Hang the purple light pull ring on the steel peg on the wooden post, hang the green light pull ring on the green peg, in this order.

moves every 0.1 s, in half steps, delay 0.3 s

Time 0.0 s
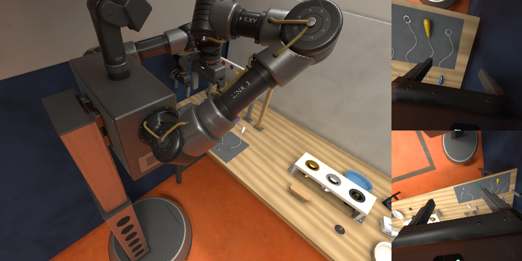C546 R512611403500600500437500578110e556539357 L484691522500600500437500578110e497587473

hold
R500496500 L500496500
R500484500e500484500 L500484500e500484500
R500468500e500468500 L500468500e500468500
R500452498e500454498 L500450500e500452500
R498442499e497448495 L498442499e500446498
R498444500e497448497 L498444500e500448498
R500448500e498450499 L500448498e500450498
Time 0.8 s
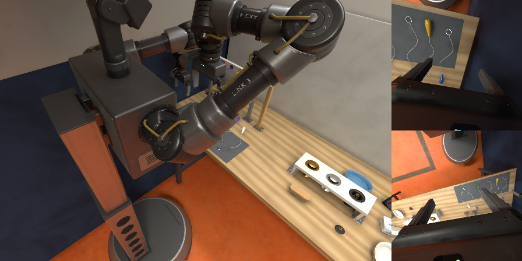C546 R512607403500600500437500578110e556534357 L484687522500600500437500578110e497582472

R500454500e500454502 L500454500e500454500
R500452500e500454500 L502454500e500452500
R500458500e500456502 L500458500e500458502
R500456500e500456502 L500456500e500456500
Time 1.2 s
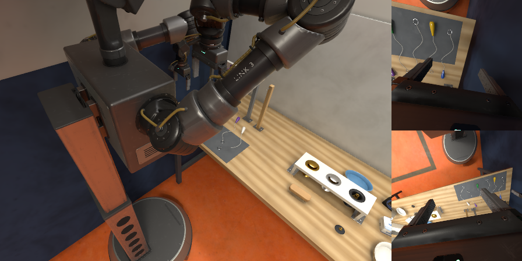C546 R511597403500600500437500578110e556524356 L484676522500600500437500578110e497572472

R500456500e500454502 L498454500e500456500
R500460500e503456503 L500460500e500458502
R500474500e505466505 L500474500e501470504
hold
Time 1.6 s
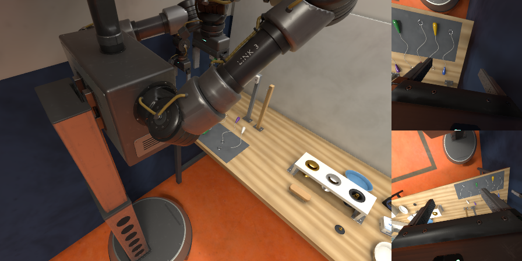C546 R512589403500600500437500578110e556518356 L484669522500600500437500578110e497566472

hold
hold
hold
hold
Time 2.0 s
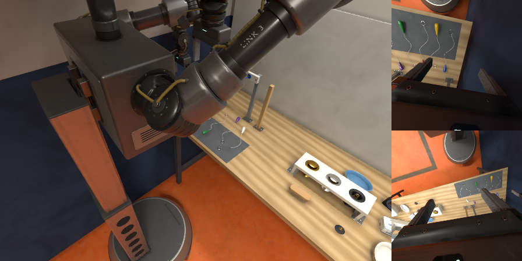C546 R511584403500600500437500578110e557512357 L484663522500600500437500578110e497560473

hold
B494500491
B483500476
L499498496 B470501457
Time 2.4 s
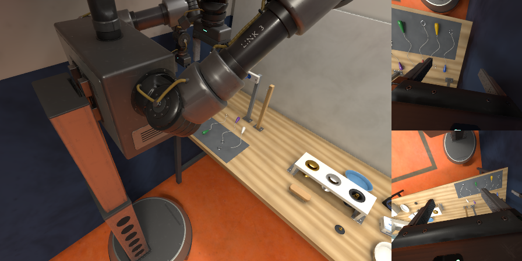C546 R512584403500600500437500578110e556512357 L484663522500600500437500578110e497560473

R492498485 B460502442
L494490485 B454503433
R490496484 L495492489 B453503433
B457502440
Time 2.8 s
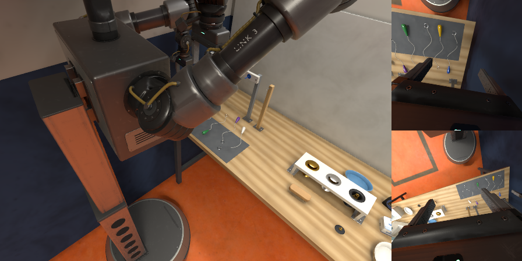C546 R508584394500600500444500583110e545512338 L490664515500600499444501583110e497560460

B464502452
B476501467
R508502515 B490500485
L504504507 B499500494
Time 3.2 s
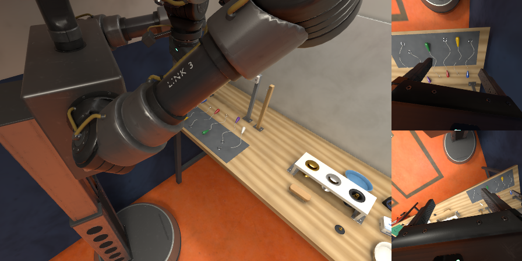C546 R491584367500600501460499592110e521512310 L496662489500600501460500592110e496560438

B501500489
B500500478
B500500468
L496494493 B500500459
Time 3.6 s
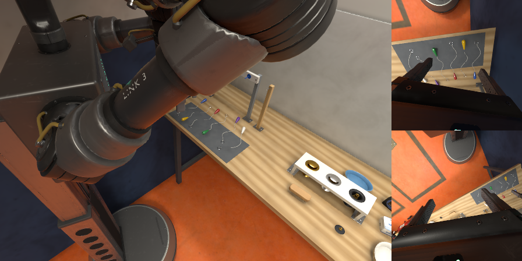C546 R488584364500600500464500593110e517512305 L498663485500600500464500593110e496560434

B500500451
B500500444
L504502499 B500500438
B500500432
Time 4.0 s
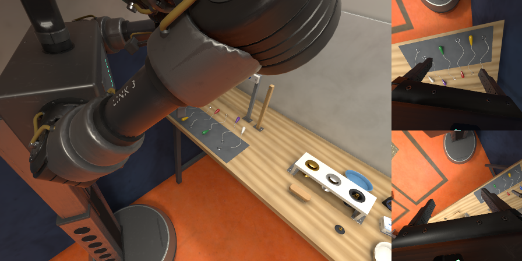C546 R487584356500600500473500596110e509512294 L509663476500600500473500596110e503560424

B500500426
B500500421
R495498495 B500500417
B500500414
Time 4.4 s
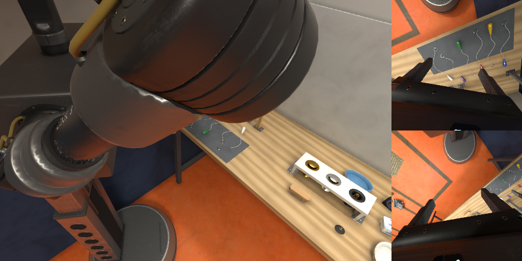C546 R485584342500600500491500600110e494512276 L528664456500600500491500600110e512560405

B500500413
L502500500 B500500412
L500500500 B500500413
B500500414
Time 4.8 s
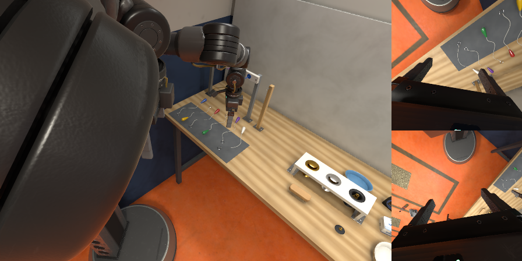C546 R477584324500600500515500599110e470512258 L546663425500600500515500599110e518560379

B500500415
B500500419
B500500422
B500500427
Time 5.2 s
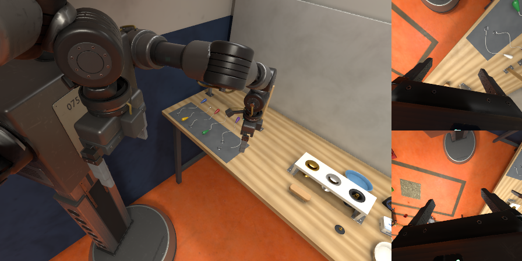C546 R465584309500600500539500592110e442512247 L557663390500600500539500592110e518560352

B500500433
B500500440
B500500447
R500500502 L501500504 B500500455
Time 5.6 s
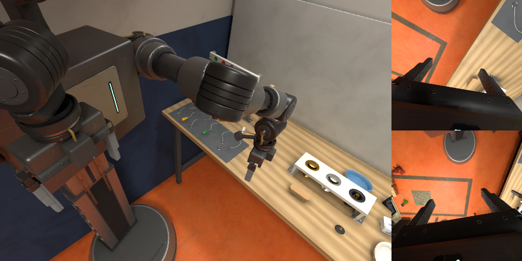C546 R451584298500600500558500582110e416512242 L558663357500600500558500582110e513560329

L501500504 B500500463
B500500472
R503500503 B500500481
L503500503 B500500490
